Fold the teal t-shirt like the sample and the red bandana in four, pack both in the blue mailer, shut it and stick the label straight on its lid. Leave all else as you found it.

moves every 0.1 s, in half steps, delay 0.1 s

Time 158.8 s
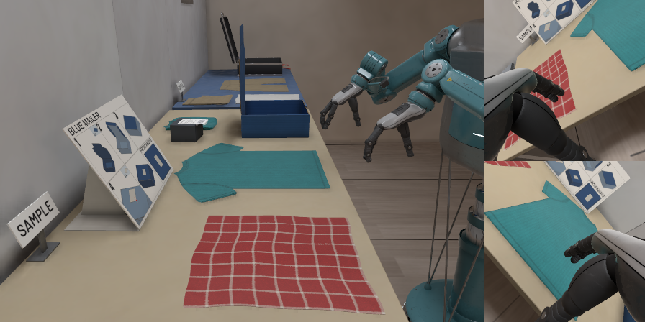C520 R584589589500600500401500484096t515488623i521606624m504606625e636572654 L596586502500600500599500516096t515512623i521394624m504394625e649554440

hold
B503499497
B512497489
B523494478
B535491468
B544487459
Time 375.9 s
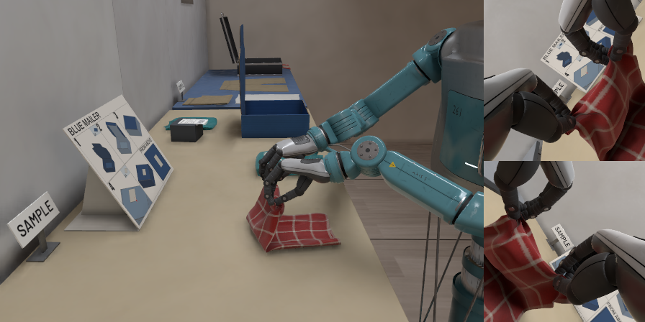C520 R520595484447585502421452463000t517545621i521558625m504558625e591577560 L521595454447585502581551470000t517455622i516442625m504447624e618582397

R538510505501500511500e519516517 L536510505501500511500
R536514505501500511500 L536516505501500511500
R536520505501500511500 L536520505501500511500
R536522505501500511500 L536522505501500511500
R534526504501500511500 L534526504499500510500
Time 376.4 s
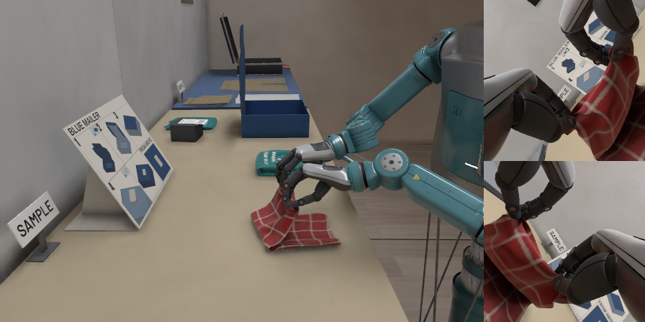C520 R530599485438579502427443462000t517545621i521558625m504557625e597582564 L531599455438579502575559470000t517455622i516442625m504447624e629589397

R533526506501500511500 L533526506499500510500
R533528506502500510500 L531526504501500511500
R531526504502500510500 L531526504501500511500
R530526503500500508500 L531528504499500510500e546514509
R529528504500500508500 L529528504500500508500e543512512
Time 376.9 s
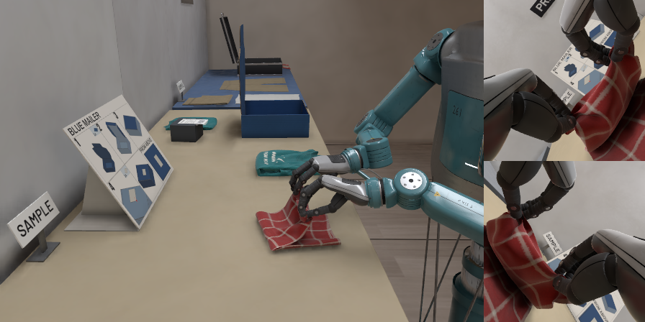C520 R538605486431572502432437462000t517545621i521558625m504557625e604587566 L539605456431572502569566470000t517455622i516442625m504447624e642594399

R529530504500500508500 L529530504500500508500
R529530504500500508500 L527530506500500508500
R526530504500500508500e517510505 L526530504500500508500
R524530503500500508500e516508503 L524530503500500508500
R521528503500500506500 L521528503500500506500
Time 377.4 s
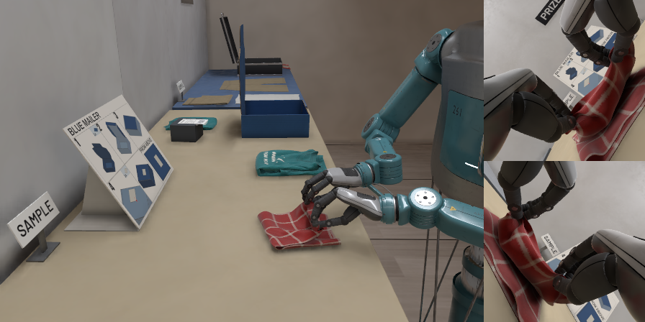C520 R545613487426567503438432462000t517545621i521558625m504557625e611590567 L546613458426567503563572470000t517455622i516442625m504447624e654598404

R520524502500500506500 L519524503500500506500
R514520502 L514520502
R509514502 L511516502
R504508501
hold
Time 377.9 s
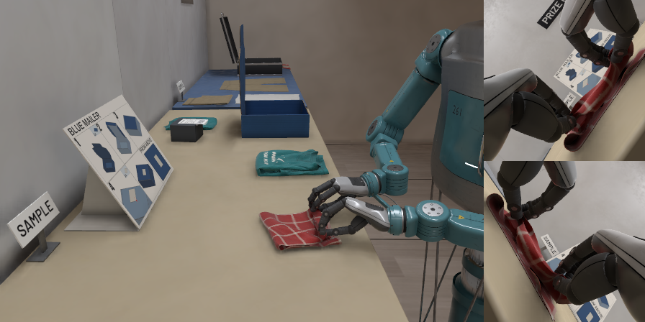C520 R549618488423564503440430462000t517545621i521558625m504557625e614592568 L550618458423564503561574470000t517455622i516442625m504447624e663600412

hold
hold
R497492500 L496494499
R493486499 L490488499
R487478499500500497500 L483480498500500497500
R483472498500500494500 L476476497500500494500
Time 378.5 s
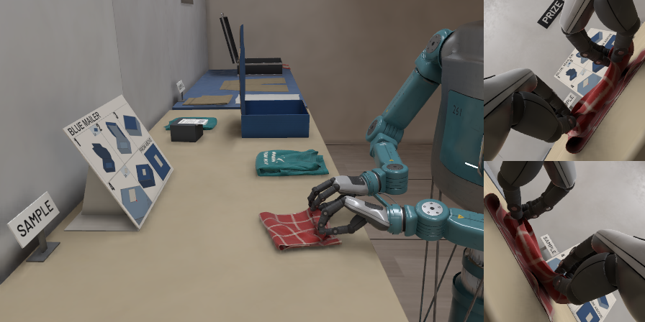C520 R548617488424564503440430461000t517545621i521558625m504557625e614592568 L549617458424564503561574470000t517455622i516442625m504447624e662600411

R479466497500500494500 L471470496500500494500
R474464496500500494500 L467468494500500494500
R471466496500500494500e470484497 L464470495500500494500
R469468496500500494500 L463472496498500493500
R466470496498500493500 L462474495498502493500
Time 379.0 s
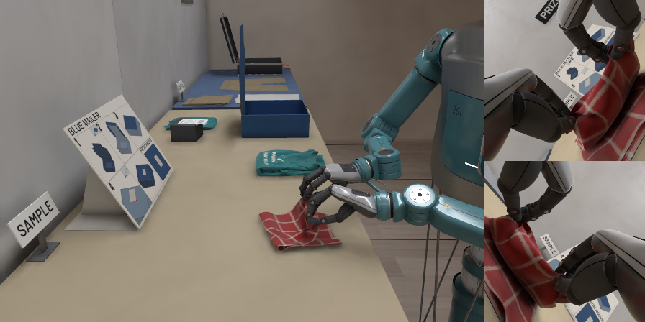C520 R543608487427568503436433462000t517545621i521558625m504557625e609589567 L541609457427568503564570470000t517455622i516442625m504447624e649597403

R466472496497502492500 L459474495498502493500
R464472495497502492500 L457474494498502493500
R460474493498502493500 L457474494497504492500
R457476494498504493500 L456478492497504492500
R459480495497504494500 L454482491497502492500
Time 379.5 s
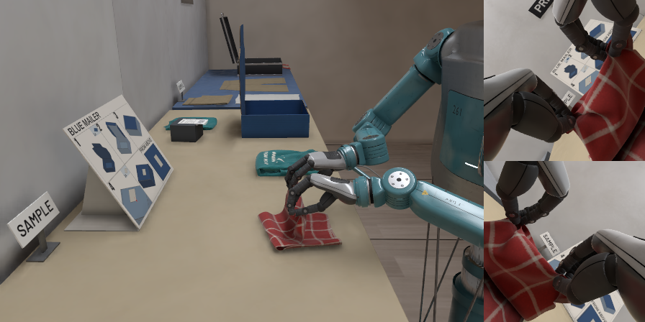C520 R533601485432573502431437464000t517545621i521558625m504557625e602586564 L531603456432573503568565468000t517456622i516442625m504447624e634592398

R459486495497502494500 L454488491498502493500
R459490495497502492500 L456492492498502493500e451468491
R457496494497504492500 L454498494497504492500
R457498494497504492500e475482483 L454498491497504492500
R463500496498502493500 L457500491498502493500
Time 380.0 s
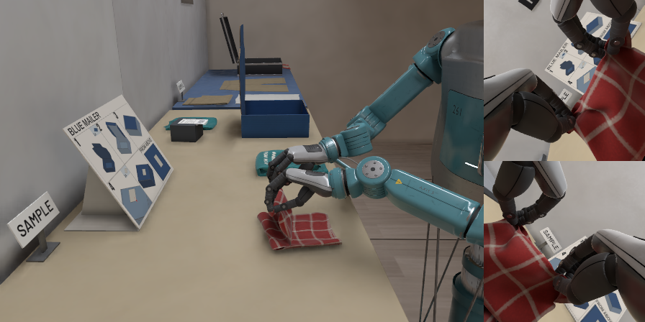C520 R522598484437578502426441468000t517545621i521558625m504557625e596582559 L519600454437578502572559464000t517456622i516442625m504447624e621584396

R469498496497502494500 L463502493497502494500
R476498497498502496500 L471502496498502496500
R483500498 L480502495500502497500
R492500500 L490502496
R499500501500500500500
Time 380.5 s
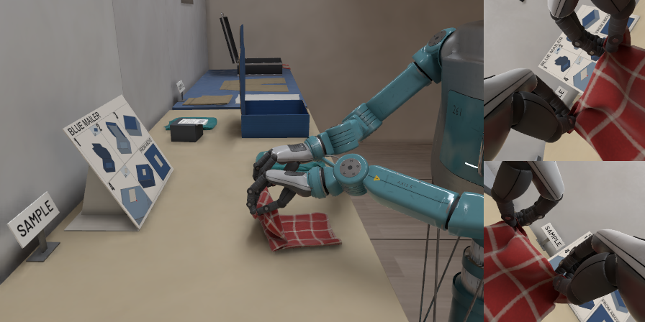C520 R515598482441581502423444470000t517545621i521558625m504557625e592579556 L510600453441581503574555462000t517456622i516442625m504447624e613578397

hold
hold
hold
hold
hold
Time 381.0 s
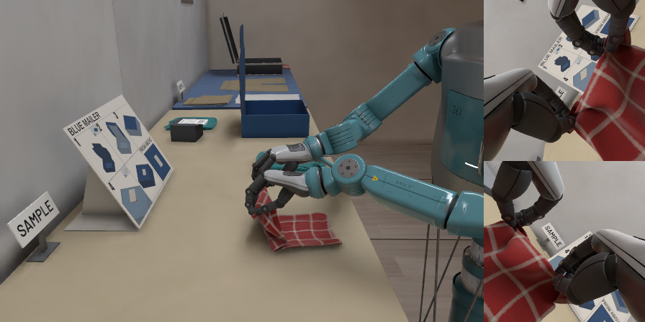C520 R514598482441581502423444470000t517545621i521558625m504557625e592579556 L510600453441581503574555462000t517456622i516442625m504447624e613578397

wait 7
R506500503 L506502500
R513502504 L513502501499500501500
R523502505500500503500 L521502500499500504500
R529502504500500506500 L528504501500498506500
R534504504500500508500 L534506501499498507500
R537504507500500508500 L536506503499500507500
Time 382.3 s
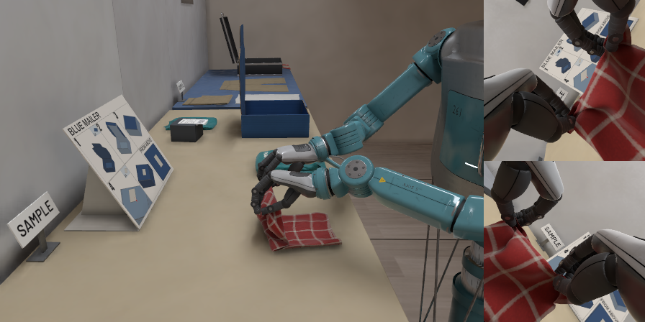C520 R518598483440580502424443470000t517545621i521558625m504557625e594581557 L514601453439579502573557462000t517456622i516442625m504447624e617581396

R538506505500502506500 L536506503499500507500
R538506505500502506500e516512512 L536508503499500507500
R537508504500500508500 L533512503499500507500
R536512505500500508500 L531512504499500507500
R534516507500502506500 L531514504499500507500
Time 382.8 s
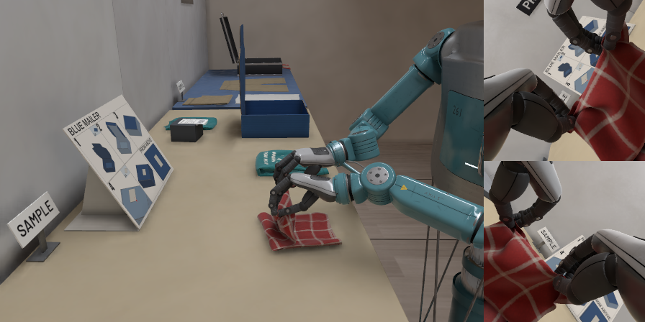C520 R528599484434575502428438470000t517545621i521558625m504557625e599585560 L523603454434576502569561461000t517455622i516442625m504447624e626587395

R536518505500502506500 L530518503499500507500
R536522505499500507500 L527520503499500507500
R536526505499500507500 L526522504499500507500
R533526506500502506500 L524522503499500507500
R530526506500502506500 L524524503499500507500
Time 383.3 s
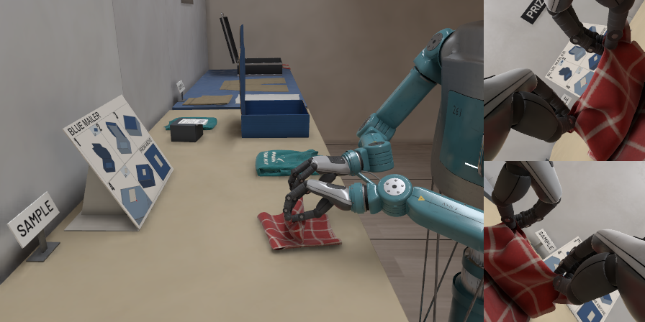C520 R537605485430571502432433471000t517545621i521558625m504557624e606589563 L531607455430571502565565460000t517455622i516442625m504447624e636592398

R529528504499500507500e519508506 L523524502499500507500e535516515
R527530506499500507500e516506506 L520524502499500507500e535514515
R524530506500502506500 L520526502499500507500
R523532505499502504500 L517526502
R521530503499502504500 L516524501499500504500
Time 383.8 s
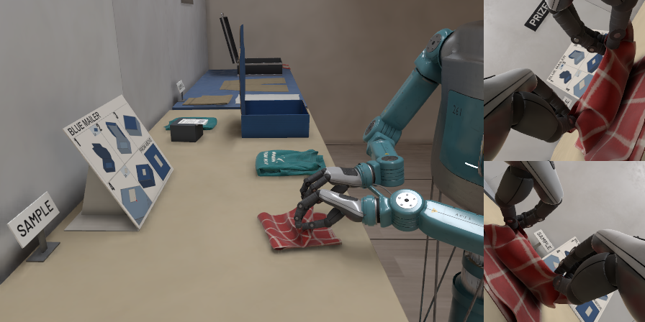C520 R544611486426567503435429472000t517545621i521558625m504557624e612592564 L536613457426567502561569460000t517455622i516442625m504447624e645596402

R517528505 L511522499499500504500
R513522504500500503500 L508518500499500504500
R509516502 L506512500
L503508497
R501504501
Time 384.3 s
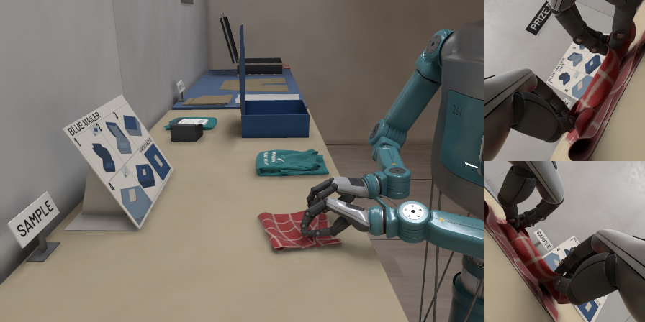C520 R548617487424564502437427473000t517545621i521558625m504557624e615594564 L540618457424565502558570459000t517455622i516442625m504447624e652599407

hold
hold
L501500499
R503500503503498500500 L506498500501498501500
R504500504506498500500 L511498499504496501500
R504500504506496500500 L518496501506496500500
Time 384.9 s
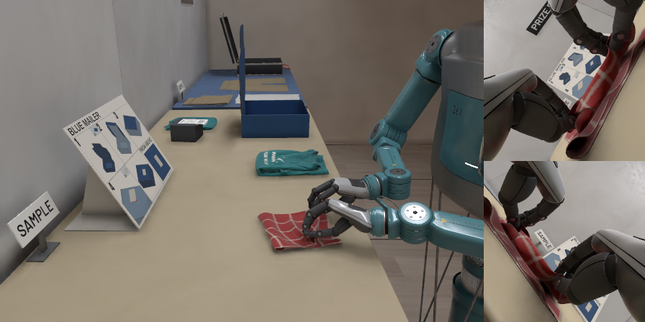C520 R549618487423564503438427472000t517545621i521558625m504557624e615594564 L541618457423564502558571460000t517455622i516442625m504447624e653599408

R506500503506496500500 L523496502506496500500
R506500503506494500500 L526498502507494501500
R506502503506494500500 L527498503507494501500
R504502504506496500500 L527500503506494500500
R504502501506496500500 L523502502
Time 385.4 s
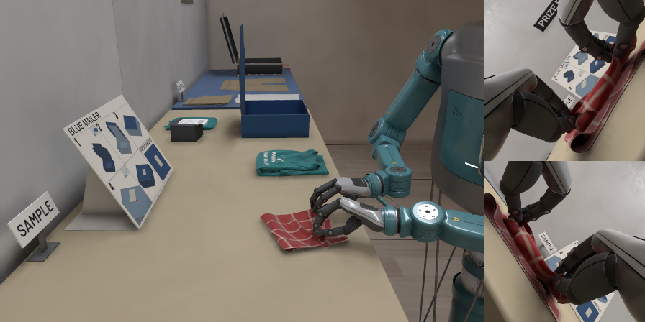C520 R550618488423564503439429466000t517545621i521558625m504557624e615593566 L547617458423564503560573467000t517455622i516442625m504447624e661600413

R503502500506496500500 L520504502503496500500
R501502501 L517504502
R501502501 L511504502503498500500
hold
hold
